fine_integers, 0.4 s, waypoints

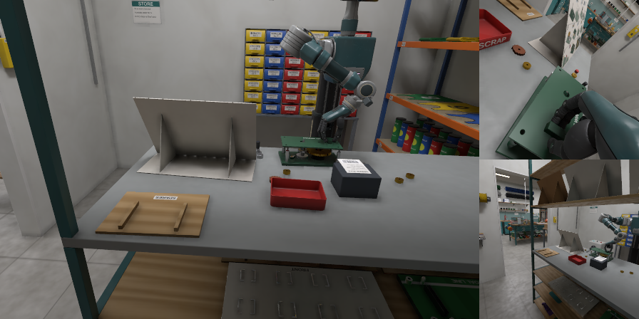R 479 -184 96, 2 -2 -100, -10 -99 2, 19, tips 15 28 125, 24 63 125, 6 61 126, -10 40 66, -22 39 59. Base. Camera 1533 -608 455, -92 6 -39, 5 100 2
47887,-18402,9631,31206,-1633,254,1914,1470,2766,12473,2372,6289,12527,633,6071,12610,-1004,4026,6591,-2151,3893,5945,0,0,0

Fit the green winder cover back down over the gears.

47872,-18448,9346,31171,-1644,220,0,1456,3752,12407,2393,6091,12465,627,6166,12482,-1007,4030,6564,-2086,3872,5910,-6,-2,1
